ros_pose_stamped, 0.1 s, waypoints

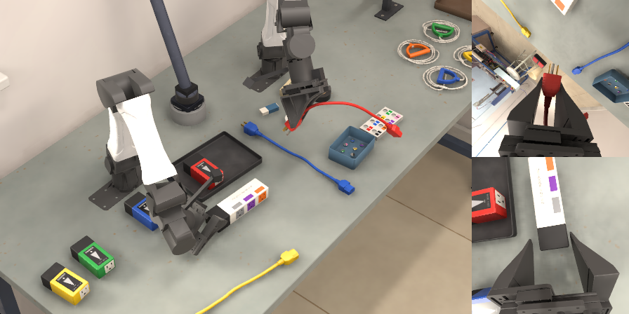R 327 -262 35, 6 60 -80, 100 -9 1, 68. L 384 -29 200, 54 -31 -78, -19 86 -47, 27. Camera 1185 -1160 1387, -48 55 -68, 76 65 -2
right_pose: {position: {x: 0.3274, y: -0.2621, z: 0.0348}, orientation: {x: -0.698, y: -0.641, z: -0.237, w: 0.211}}
right_gripper: {position: 0.0676}
left_pose: {position: {x: 0.3842, y: -0.0292, z: 0.2001}, orientation: {x: -0.161, y: 0.930, z: -0.211, w: 0.254}}
left_gripper: {position: 0.0270}

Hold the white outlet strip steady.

right_pose: {position: {x: 0.3279, y: -0.2579, z: 0.0314}, orientation: {x: -0.698, y: -0.643, z: -0.237, w: 0.206}}
left_pose: {position: {x: 0.3839, y: -0.0287, z: 0.1994}, orientation: {x: -0.164, y: 0.931, z: -0.211, w: 0.248}}
left_gripper: {position: 0.0175}
